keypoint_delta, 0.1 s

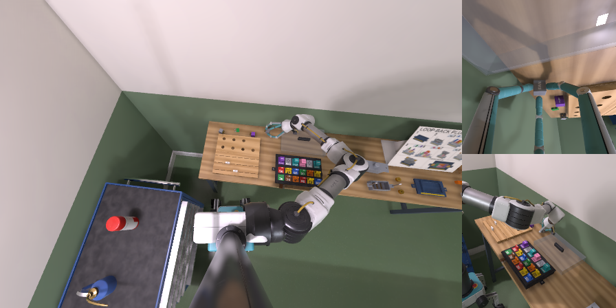R 263 1089 601, -57 79 24, -70 -32 -64, 28, tips 0 -20 199, 20 12 199, -15 9 199. Base. Camera 1112, -1 93 36, 100 1 0

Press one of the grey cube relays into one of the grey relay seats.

R508461494492496488515507509t500504499i496496499m503498499 B500500500
